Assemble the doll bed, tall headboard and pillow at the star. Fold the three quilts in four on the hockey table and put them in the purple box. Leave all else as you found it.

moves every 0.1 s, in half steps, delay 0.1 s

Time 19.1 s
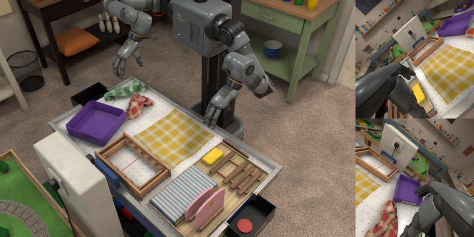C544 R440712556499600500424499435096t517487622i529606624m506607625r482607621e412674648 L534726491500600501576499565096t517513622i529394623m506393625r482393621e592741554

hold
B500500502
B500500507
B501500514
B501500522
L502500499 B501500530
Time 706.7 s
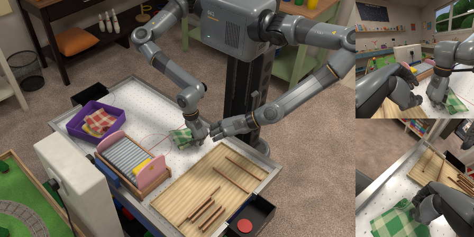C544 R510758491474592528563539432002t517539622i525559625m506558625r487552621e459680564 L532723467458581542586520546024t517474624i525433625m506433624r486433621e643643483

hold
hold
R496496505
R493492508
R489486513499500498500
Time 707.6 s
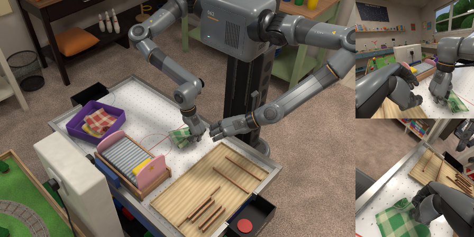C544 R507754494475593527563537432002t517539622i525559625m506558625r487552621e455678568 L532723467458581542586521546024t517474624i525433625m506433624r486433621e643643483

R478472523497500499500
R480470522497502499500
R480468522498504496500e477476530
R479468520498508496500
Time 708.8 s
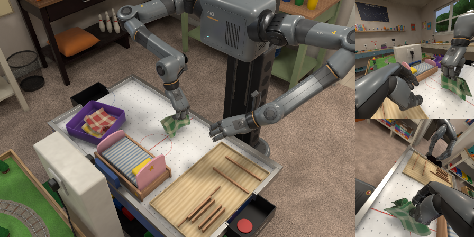C544 R493733508486596523550527418002t517540622i525559625m506558625r487552621e441666593 L532723467458581542586520546024t517474624i525433625m506433624r486433621e643643483

R480466517496514497500
R479466516496512497500
R481466515496512497500
R484470513496512497500
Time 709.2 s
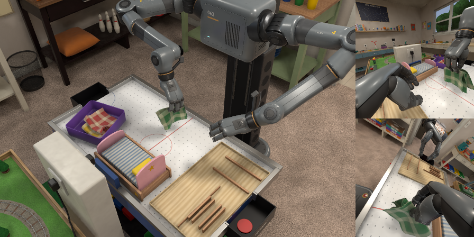C544 R489726511490597521542523412002t516540622i525559625m506558625r487552621e439663601 L532723467458581542586521546024t517474624i525433625m506433624r486433621e643643483

R486474512496510497500
R490480507497508499500
R493488504
R496494502500502500500i499485494
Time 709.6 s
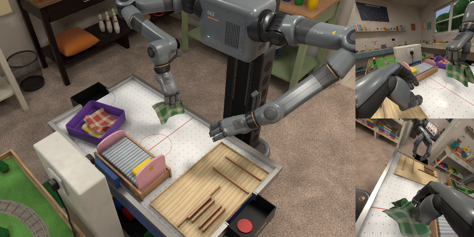C544 R486721513492598519537520409002t516540622i525559625m506558625r487552621e439661605 L532723467458581542586521546024t517474624i525433625m506433624r486433621e643643483

hold
hold
hold
hold
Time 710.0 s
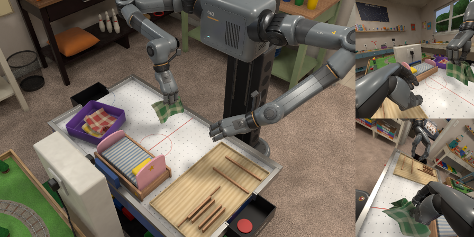C544 R486721513493598519536520409002t516540622i525559625m506558625r487552621e439660606 L532723467458581542586520546024t517474624i525433625m506433624r486433621e643643483

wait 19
R494498505502502499500
R488498511504504500500
R481498519505506502500
R474498525508508503500
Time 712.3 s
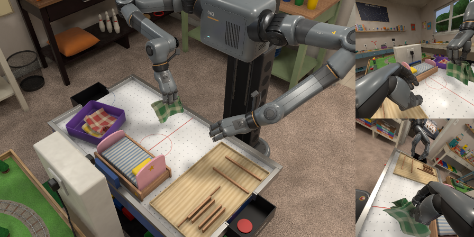C544 R485720514493598521535522409002t516540622i525559625m506558625r487552621e439660607 L532723467458581542586520546024t517474624i525433625m506433624r486433621e643643483

R467498531513510502500e499478521
R459496535515512503500
R456498537517512502500
R455498535517512502500
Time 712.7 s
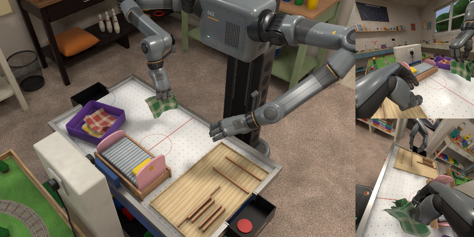C544 R478720521493595529528530409002t516539622i525558625m506558625r487552621e439656611 L532723467458581542586520546024t517474624i525433625m506433624r486433621e643643483

R457498534515512503500
R457500534516512505500i499485494
R455500535518512504500
R454500533517512502500
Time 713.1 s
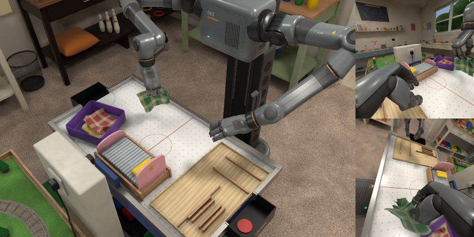C544 R468719529494591541519541411002t516539622i524558624m506558625r487552621e439653616 L532723467458581542586521546024t517474624i525433625m506433624r486433621e643643483

R453500531517514502500
R453500531518514504500
R453500531518514504500t504523490
R453502531515512503500
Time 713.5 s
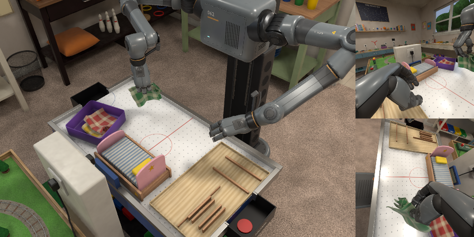C544 R458719536497585552509552415002t516539622i524558624m506558625r487552621e440651619 L532723467458581542586520546024t517474624i525433625m506433624r486433621e643643483

R452502529513512502500e503488510
R449502529510510502500
R449502527507508501500
R448504525507508501500
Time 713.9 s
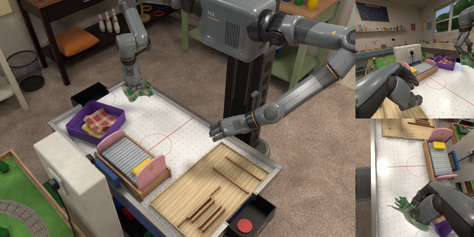C544 R446720543501579561500561421002t515539622i524557624m506558625r487552621e440649622 L532723467458581542586521546024t517474624i525433625m506433624r486433621e643643483

R446504521504508500500
R447506519503508501500
R446506517503508501500
R445506515504508500500
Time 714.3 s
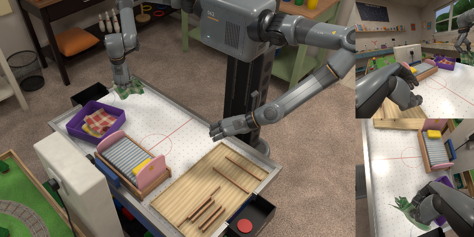C544 R436720547504578563496563422002t515539622i524557624m506558625r487552621e441649624 L532723467458581542586520546024t517474624i525433625m506433624r486433621e643643483

R445508511504508500500
R444512509504508500500
R445514506504508500500
R445516504505510502500
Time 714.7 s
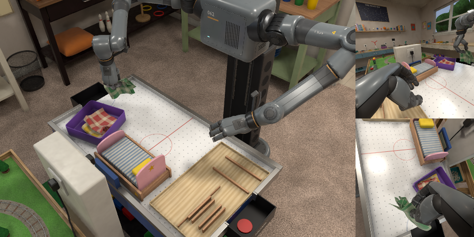C544 R424722550509576565491565425002t515539622i524557624m506558625r487552621e440651622 L532723467458581542586521546024t517474624i525433625m506433624r486433621e643643483

R453524493505510502500
R463532485503508501500e494516467
R476536485e495514469
R489534488
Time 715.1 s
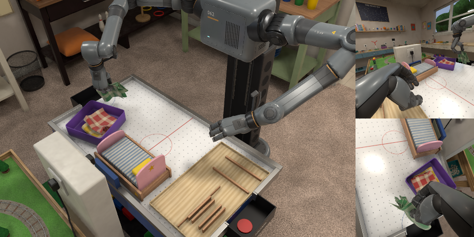C544 R414727549513574566486568428002t515539622i524557624m506558625r487552621e439654616 L532723467458581542586520546024t517474624i525433625m506433624r486433621e643643483

R497528490
R501520493500500500500
R500512496
hold
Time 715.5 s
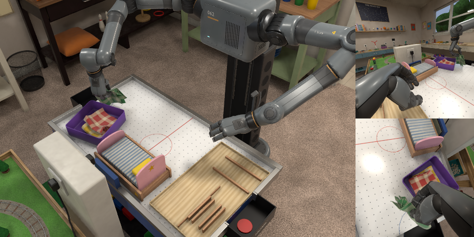C544 R413733547514573567486568428002t515539622i524557624m506558625r487552621e439657612 L532723467458581542586521546024t517474624i525433625m506433624r486433621e643643483

hold
hold
hold
hold
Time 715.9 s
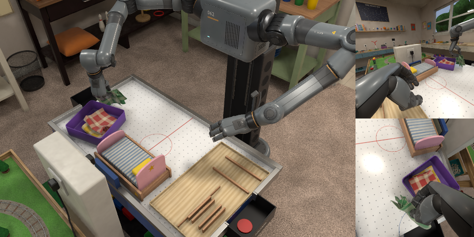C544 R413734546514573566486568428002t515539622i524557624m506558625r487552621e439657612 L532723467458581542586520546024t517474624i525433625m506433624r486433621e643643483

hold
hold
hold
hold
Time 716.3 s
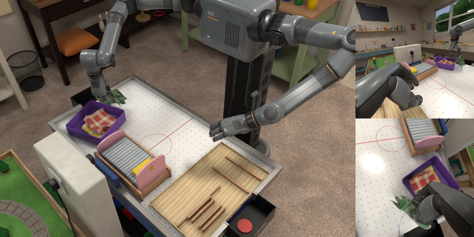C544 R413734546513574566486568428002t515539622i524557624m506558625r487552621e439657612 L532723467458581542586520546024t517474624i525433625m506433624r486433621e643643483

hold
R498500496
R496502493
R495506487
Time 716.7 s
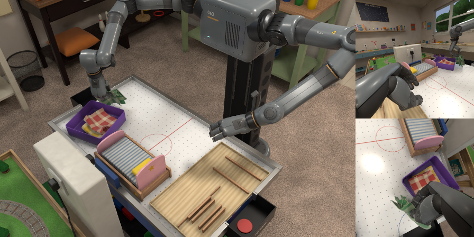C544 R412734546514574566486568428002t515539622i524557624m506558625r487552621e439657612 L532723467458581542586521546024t517474624i525433625m506433624r486433621e643643483

R493508483
R491510478501500502500
R487510475
R486510473498500501500
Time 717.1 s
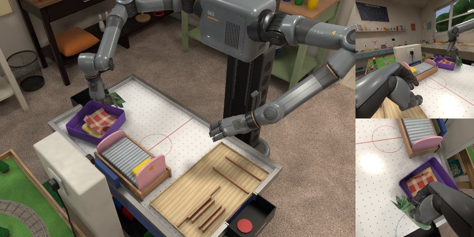C544 R411736542513573567486568428002t515539622i524557624m506558625r487552621e439659608 L532723467458581542586520546024t517474624i525433625m506433624r486433621e643643483

R486510473496500500500
R488508472494500501500
R488508472493500504500
R487508475493500504500
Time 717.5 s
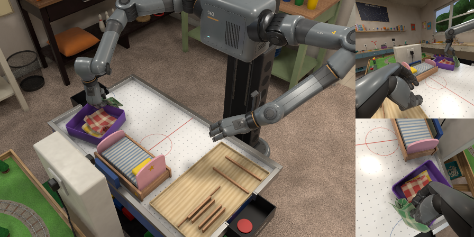C544 R408738536513576564485566426002t515539622i524557624m506558625r487552621e439662602 L532723467458581542586520546024t517474624i525433625m506433624r486433621e643643483

R487508475492500502500
R487508475492500502500
R486510473492500502500
R486510473490500503500
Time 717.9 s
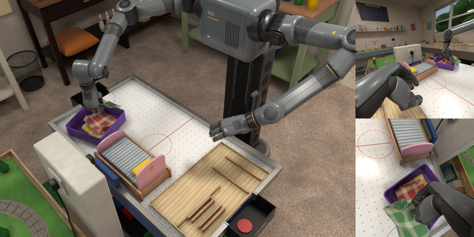C544 R405740530512579560485561422002t515539622i524557624m506558625r487552621e440664598 L532723467458581542586520546024t517474624i525433625m506433624r486433621e643643483

R487512475488500504500
R488512477488500504500
R488512477489500501500
R489514474489500501500
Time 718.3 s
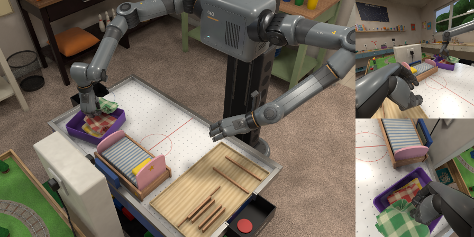C544 R402742524510584553483554418002t515539622i524557624m506558625r487552621e441666595 L532723467458581542586521546024t517474624i525433625m506433624r486433621e643643483

R488514477490500503500
R488516477488500504500
R489516479486500503500
R489518479486500503500e503506492
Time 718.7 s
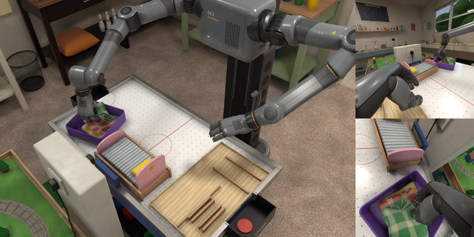C544 R400746519509588547483547414002t515539622i524557624m506558625r487552621e442669592 L532723467458581542586520546024t517474624i525433625m506433624r486433621e643643483

R490516480486500503500
R491514482487500505500
R493514486490500503500
R494510489492500502500
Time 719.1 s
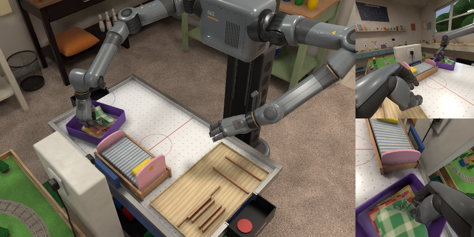C544 R397750514507593537482538409002t515539622i524557624m506558626r487552621e442671591 L532723467458581542586521546024t517474624i525433625m506433624r486433621e643643483

R496508493494500501500
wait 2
R500500500
hold
Rt505522491
R500500500498500501500t504514495i499493497m500495497r500504501
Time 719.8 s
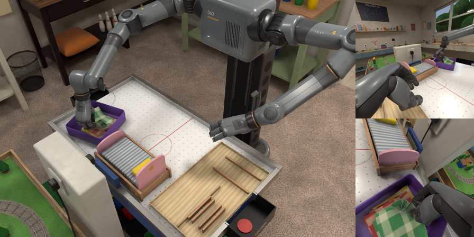C544 R397751513507594535482535408002t515539622i524557624m506558626r487552621e443672591 L532723467458581542586520546024t517474624i525433625m506433624r486433621e643643483

R500500500494500501500t503497500i500505500m500505499r499511500
R501500502489500501500t502485501i501513500m500511499r499515500
R500500500488500502500t501482501i501513500m500513499
R498500501488500502500t500485501m500509500r499509500
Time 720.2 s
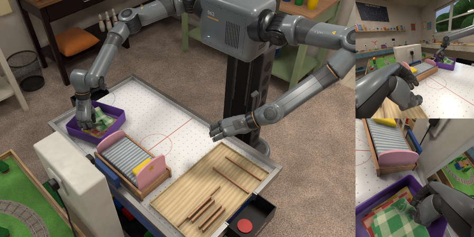C544 R397751513505596529482529406023t517529623i525568624m506568624r486565621e442672595 L532723467458581542586520546024t517474624i525433625m506433624r486433621e643643483

R500502500488500502500t500493500r499506500
R500500500488500502500t500498500i500501500
R500500500488500502500
R499500503488500502500
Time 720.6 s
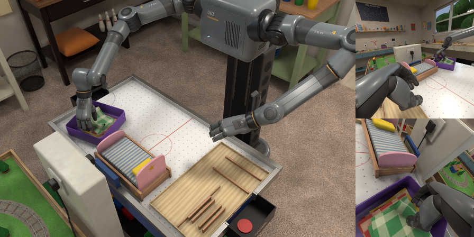C544 R397751512504598520481520404033t517522623i526572624m506571624r485571621e441673600 L532723467458581542586520546024t517474624i525433625m506433624r486433621e643643483

R501500502488500502500
R500500500490500503500
R499500498492502502500
R500502500
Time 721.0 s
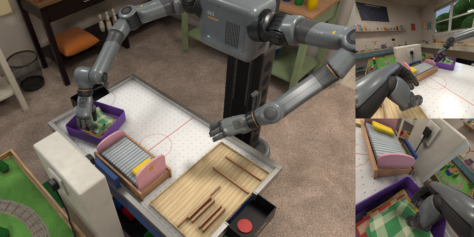C544 R396751512502599513481513403033t517522623i526572624m506571624r485571621e441673603 L532723467458581542586520546024t517474624i525433625m506433624r486433621e643643483

hold
hold
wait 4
R503498501498500501500
R504498503494500501500
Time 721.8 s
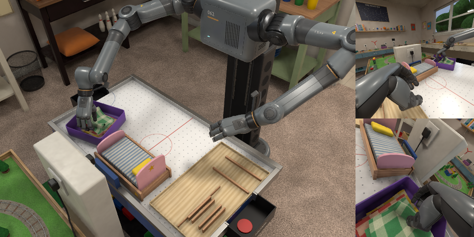C544 R396752512503599512480512403033t517522623i526572624m506571624r485571621e441674604 L532723467458581542586520546024t517474624i525433625m506433624r486433621e643643483

R502498504490502503500
R505496504487504505500
R505496506482504505500
R505496506479504504500
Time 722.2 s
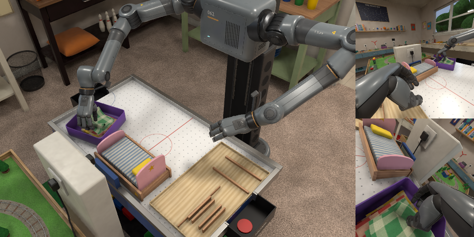C544 R397751513501600505479505402033t517522623i526572624m506571624r485571621e441674609 L532723467458581542586520546024t517474624i525433625m506433624r486433621e643643483

R507496505478506505500
R507496505478506505500
R507498505478506505500
R505498506479506507500
